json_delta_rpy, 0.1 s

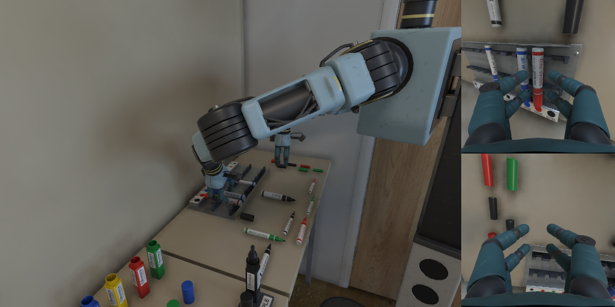R 479 -151 62, 0 0 -100, -45 89 0, 25, tips 19 -21 131, 19 21 131, -19 21 131, -19 -21 131. L 491 201 69, 13 -42 -90, -26 86 -44, 30, tips 18 23 131, 19 -23 131, -19 -23 131, -19 23 131. Base. Camera -95 787 576, 63 -67 -40, -74 -67 -4

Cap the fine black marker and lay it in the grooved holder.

{"base": {"forward": 0.0, "left": 0.0, "turn_left": -0.1}}
